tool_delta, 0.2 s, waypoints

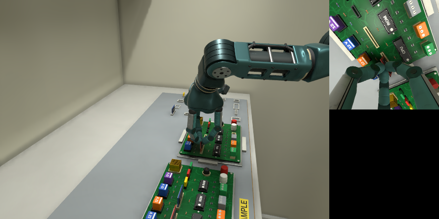R 95 329 589, -2 100 3, 23 3 -97, 0, tips 0 -8 152, 10 6 153, -6 4 151. Base. Camera 388, 0 38 92, 100 0 0

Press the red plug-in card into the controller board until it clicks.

R501501505500501500499t500505497i489494494m505497497 B500500500
